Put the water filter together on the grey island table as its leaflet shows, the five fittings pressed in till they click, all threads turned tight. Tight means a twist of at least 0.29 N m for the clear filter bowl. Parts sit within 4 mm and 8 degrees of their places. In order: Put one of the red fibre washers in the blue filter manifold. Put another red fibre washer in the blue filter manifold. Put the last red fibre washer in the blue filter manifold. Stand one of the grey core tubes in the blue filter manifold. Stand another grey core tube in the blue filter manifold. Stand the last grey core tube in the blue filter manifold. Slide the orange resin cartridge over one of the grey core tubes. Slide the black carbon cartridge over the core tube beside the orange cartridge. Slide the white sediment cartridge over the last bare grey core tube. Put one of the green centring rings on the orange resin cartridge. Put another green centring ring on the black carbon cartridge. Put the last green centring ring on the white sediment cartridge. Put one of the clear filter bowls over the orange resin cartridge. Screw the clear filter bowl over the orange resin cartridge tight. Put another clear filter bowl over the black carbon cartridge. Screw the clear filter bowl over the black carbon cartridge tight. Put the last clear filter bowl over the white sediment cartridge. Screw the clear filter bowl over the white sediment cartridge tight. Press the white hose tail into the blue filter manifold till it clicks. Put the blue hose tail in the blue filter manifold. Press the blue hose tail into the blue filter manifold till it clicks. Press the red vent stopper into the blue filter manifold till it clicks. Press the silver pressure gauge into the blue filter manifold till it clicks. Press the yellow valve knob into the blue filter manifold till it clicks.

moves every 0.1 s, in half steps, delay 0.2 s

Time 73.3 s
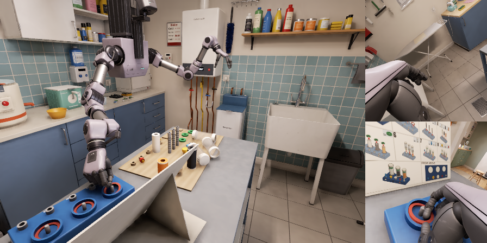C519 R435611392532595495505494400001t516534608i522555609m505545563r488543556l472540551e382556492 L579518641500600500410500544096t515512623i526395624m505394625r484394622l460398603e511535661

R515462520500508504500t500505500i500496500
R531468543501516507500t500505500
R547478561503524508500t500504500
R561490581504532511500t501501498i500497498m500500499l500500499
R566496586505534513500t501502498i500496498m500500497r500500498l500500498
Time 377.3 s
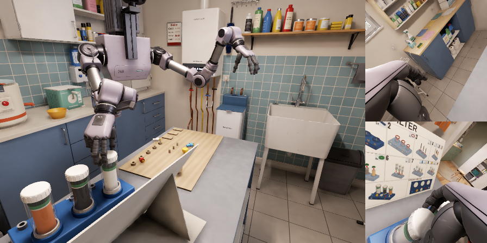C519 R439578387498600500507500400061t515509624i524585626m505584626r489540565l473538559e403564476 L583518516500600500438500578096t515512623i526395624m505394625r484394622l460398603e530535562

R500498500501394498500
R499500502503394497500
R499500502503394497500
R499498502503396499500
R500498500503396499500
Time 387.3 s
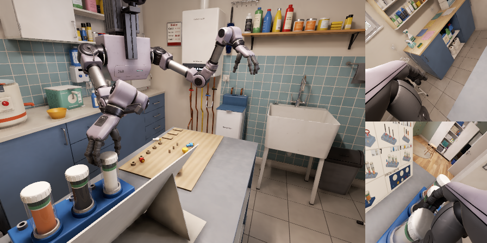C519 R438578387500600500460500408062t515507624i524584625m505584626r489540563l473538556e412558475 L583518516500600500438500578096t515512623i526395624m505394625r484394622l460398603e530535562

R502500501501396498500t500501500
R502500501501394498500l500500501
R502498501501396498500
R501500503501398498500
R499500502501396498500
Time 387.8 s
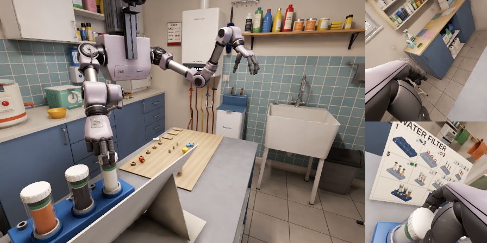C519 R439579387499600499552500414061t515509624i524584625m505584626r489540566l473538560e395566473 L583518516500600500438500578096t515512623i526395624m505394625r484394622l460398603e530535562

R499500502503394499500
R500498500503398499500
R500498500503398499500
R497498501503398499500
R497498501503406499500t500503500i500497500m500497500
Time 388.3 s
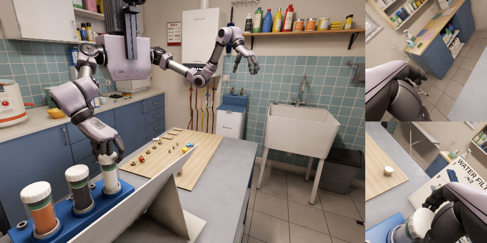C519 R439579388499600499600501492061t515509624i524584625m505584626r489540566l473538560e385556459 L583518516500600500437500578096t515512623i526395624m505394625r484394622l460398603e530535562

R500498500503420499500t500505500i500495500m500495500
R500498500502438501500m500495500
R501498503500462500500t500505500i500495500m500494500
Rt499500500i500499500m500499500
R499500502t499509499i500496500m500496499r500500499l500500499
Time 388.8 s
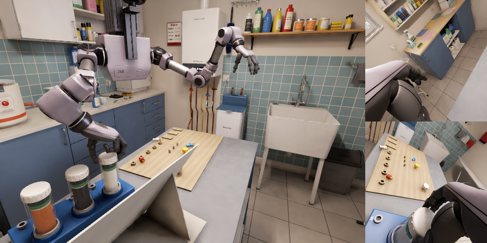C519 R439578388500600500580500560054t516512625i523580625m505580626r489540566l473538560e398531447 L583518516500600500437500578096t515512623i526395624m505394625r484394622l460398603e530535562

Rt500519497i499493499m500493497r500500497l500500497
R500500500t501525496i499490499m500489497
Rr500500497
R502500501500504500500t502525495i499488498m500488497r500500497l500500498
R502500501502512501500l500500498
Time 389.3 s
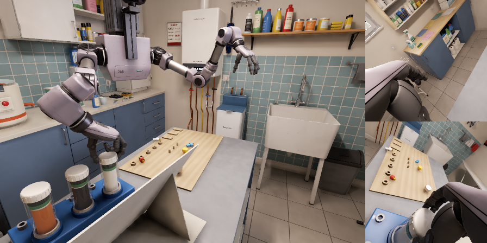C519 R438579388500600500579500562050t515513624i523578625m505579625r489540563l473538557e399528447 L583518516500600500438500578096t515512623i526395624m505394625r484394622l460398603e530535562

R503500499502536501500r500500497l500500498
R505500498500562500500r500501497l500500498
R504500500498584499500
R503500499500596500500r500501498l500501498
R503500499500602500500
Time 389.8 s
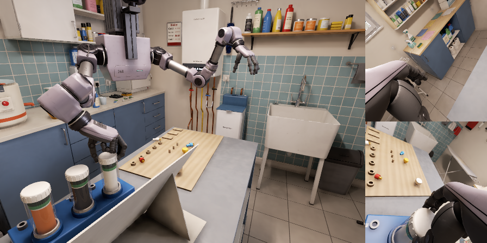C519 R439579388499600500594501533050t515513624i523578625m505578625r488541558l473538554e393540450 L582518516500600500438500578096t515512623i526395624m505394625r484394622l460398603e530535562

R503500497498606499500t502525496m500489498r500501498l500501498
R502500496498604499500
R502500496498604499500
R502500496500604500500l500501499
R500500496499606502500
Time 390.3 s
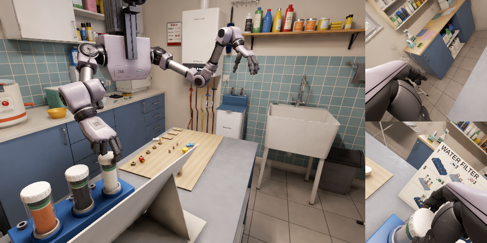C519 R439579388500600501583501445050t515513624i523577625m505578625r488542556l473539552e386561464 L583518516500600500437500578096t515512623i526395624m505394625r484394622l460398603e530535562

R499500497499606502500
R499500497499604502500
R497502497500604504500
R496502498500604504500
R498500499500604504500
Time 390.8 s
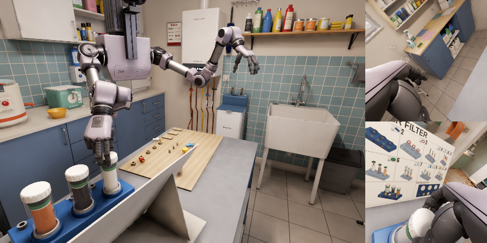C519 R439579387501600501503501400050t515513624i523577625m505578625r488542556l472540551e401565476 L583518516500600500437500578096t515512623i526395624m505394625r484394622l460398603e530535562

R498502499501606503500
R497502501499602502500
R497500501499602502500
R497500501501592503500
R497500501502574501500t502519497i499492499m500491498
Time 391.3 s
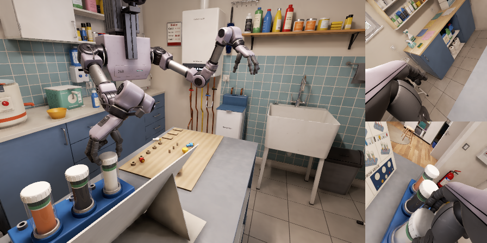C519 R439579387500600500421500439050t515513625i523577625m505578625r488542556l472540551e416552472 L583518516500600500437500578096t515512623i526395624m505394625r484394622l460398603e530535562

R497500501500542500500t501507500i500497500m500497500
Rt500499500i500501500m500501500
R499500502500498500500
R499502502500490500500i500501500m500501500
R500502500500466500500t499500500i500501500m500501500
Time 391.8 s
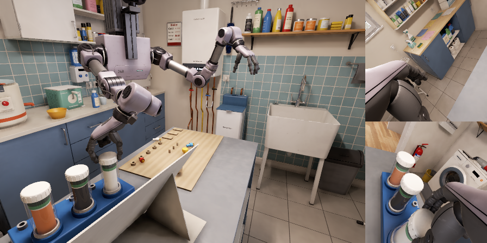C519 R438579387500600500402500478053t515511625i523578625m505579626r488542556l472540551e422534463 L583518516500600500438500578096t515512623i526395624m505394625r484394622l460398603e530535562

R500502500500440500500t499498500i500503500m500503500
R500502500500418500500t499496500i500505500m500505500r500499503l500499502
R502500501500406500500t500497500r500499505l500499504
R502500501500400500500t500499500r500499506l500499505
R502500501500398500500t500501500r500499506l500499505
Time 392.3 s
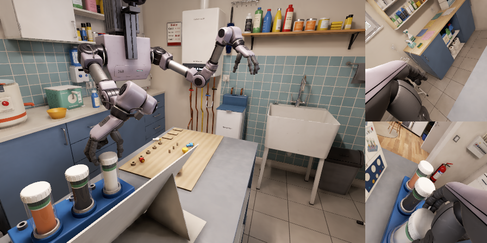C519 R438579387500600501424500435060t515508625i524583625m505583626r488542557l472539552e418548470 L583518516500600500438500578096t515512623i526395624m505394625r484394622l460398603e530535562

R500500500498400499500t500502500r500499505l500499504
R502500501498398499500l500499503
R502500501500398500500
R503500499501398498500r500500501l500500501
R502500501501396498500
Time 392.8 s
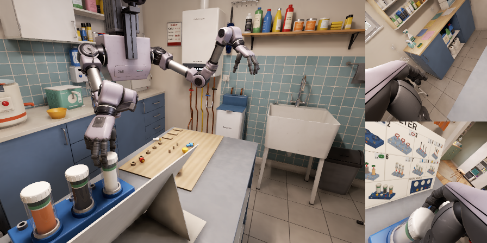C519 R439579387499600500505500400060t515509625i524584625m505584626r489540565l473538559e405564477 L583518516500600500438500578096t515512623i526395624m505394625r484394622l460398603e530535562

R501500503503398499500
R501500503503398499500
R500498500503400497500t500501500i500498500m500498500
R498498499503408497500t500504500i500495500m500495500
R498498499503426497500m500495500
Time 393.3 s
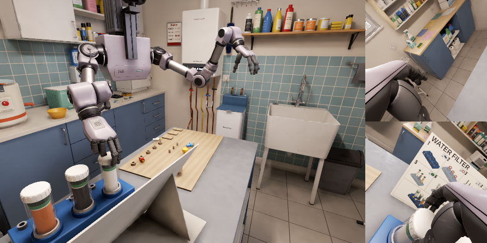C519 R439579388498600499583501444060t515509625i524584625m505584626r489540566l473538559e388564468 L583518516500600500438500578096t515512623i526395624m505394625r484394622l460398603e530535562

R499500502502456496500t500499500i500495500m500494500
R500500500501484498500i500495500m500494500
R500500500i500495500m500494500
Rt500503500i500499500m500498499
R498500499502502501500t500514499i500495499m500494498r500500498l500500499
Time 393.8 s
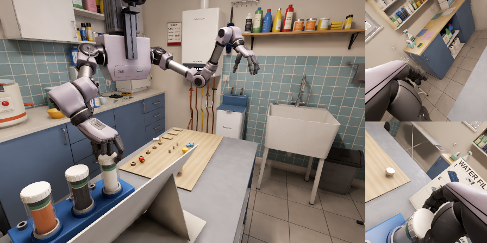C519 R439579388500600499599500486054t515509625i523577625m505578626r489540566l473538559e385556459 L583518516500600500437500578096t515512623i526395624m505394625r484394622l460398603e530535562

R498500499502506501500t501526496i499490498m500489496r500500497l500500497
R498500499502512501500t502535492i499483496m500483494
R498500499500534500500i499484497r500500497
R499500497500560500500t504535491i498481496m500480494r500500497l500500498
R499500497500580500500l500500498
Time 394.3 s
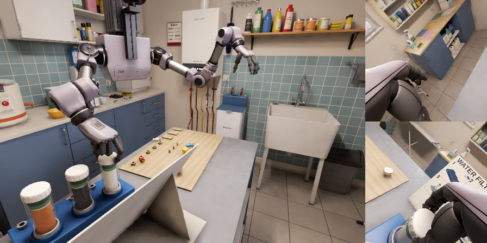C519 R439579388499600501598501479049t514513624i523576625m505577625r489540563l473538556e385556459 L583518516500600500437500578096t515512623i526395624m505394625r484394622l460398603e530535562

R497500497499592502500t504534492r500500497l500500498
R497500497499600502500l500501498
R497500497499600502500
R496500498499588502500r500501498l500501498
R498500499499572502500
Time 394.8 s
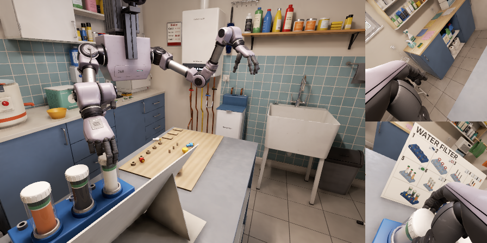C519 R439579387500600501554501416049t516513624i523576625m505577625r489540559l473538554e391565470 L583518516500600500437500578096t515512623i526395624m505394625r484394622l460398603e530535562

R498500499499552502500
R498500499501536503500t502535491r500501499l500501499
R496500500501526503500
R496500500499524502500
R496500500499518502500t507535492r500501499l500501499
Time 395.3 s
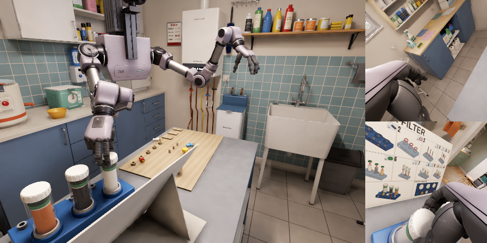C519 R439579387500600501506501400049t513513624i523576625m505577625r488542557l472539552e402565476 L583518516500600500437500578096t515512623i526395624m505394625r484394622l460398603e530535562

R498500499500496500500
hold
Rt509535491
hold
hold
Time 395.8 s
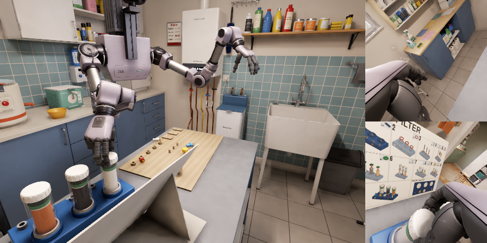C519 R439579387501600500502500400049t513512624i523575625m505577625r488543556l472540551e403564476 L583518516500600500438500578096t515512623i526395624m505394625r484394622l460398603e530535562

R497500501500508500500
R497500501500512500500
R497500501502510501500
Rt510535491
hold
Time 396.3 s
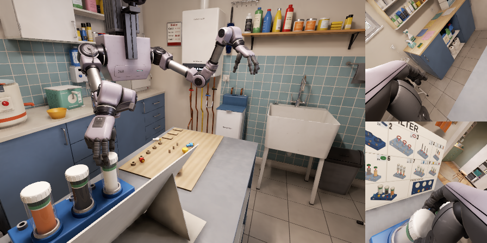C519 R439579387501600500498500400049t512513624i523575625m505577625r488543556l472540551e404564477 L583518516500600500437500578096t515512623i526395624m505394625r484394622l460398603e530535562

hold
R500500500500500500500
hold
hold
hold
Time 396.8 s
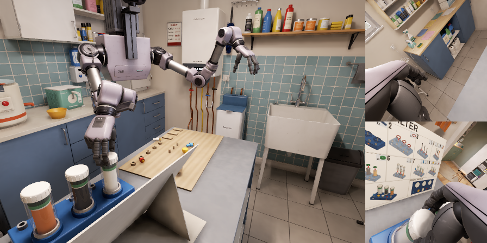C519 R439579387501600500498500400049t513512624i523575625m505577625r488543556l472540551e404564477 L583518516500600500438500578096t515512623i526395624m505394625r484394622l460398603e530535562

Rt507522497i499489498m500488497
R497500501500504500500t501504500i500498500m500498500
Rt500499500i500501500m500501500
R497500501502504501500
Rt501500500i500501500
Rt500499500m500501500
Rt500496500i500503500m500504500
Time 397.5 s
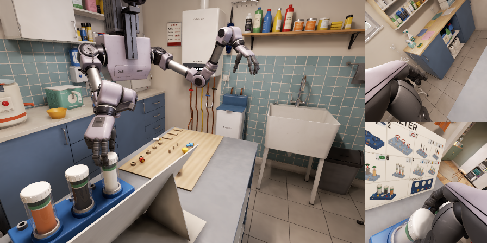C519 R439579387500600501497501400053t513510624i523578625m505579626r488543556l472540551e404564476 L583518516500600500437500578096t515512623i526395624m505394625r484394622l460398603e530535562

Rt501495500i501508500m500508500r500498504l500498503
Rt502498500i501509500m500506500r500497506l500499504
Rt502501500i500504500m500503500r500498508l500499504
Rl500499505
Rm500499500r500500504
R500496500t500501500l500499504
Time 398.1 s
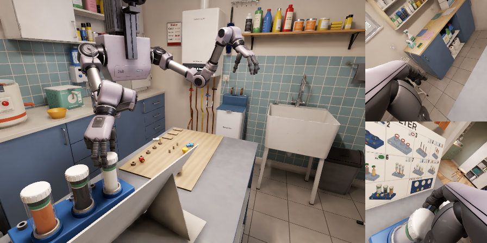C519 R439579387500600501496501400064t514507624i524586625m505586626r489540562l473539554e404564476 L583518516500600500438500578096t515512623i526395624m505394625r484394622l460398603e530535562

R500490500
R500482500r500500501
R500468500
R500462500
R500464500499500502500
